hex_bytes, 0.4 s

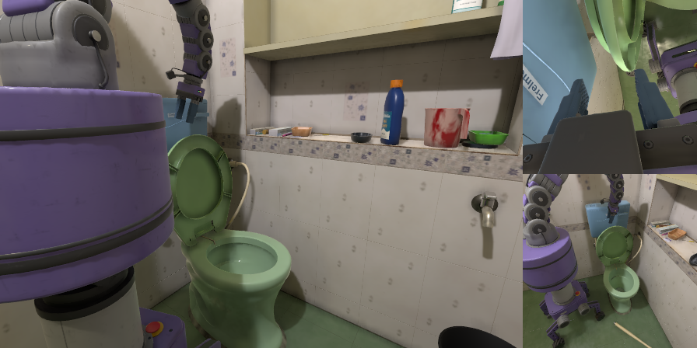R -291 40 990, -29 95 -5, 80 21 -57, 56. Base. Camera 930, 0 26 97, 100 0 0

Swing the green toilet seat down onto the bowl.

84A84692E800800800677800800800
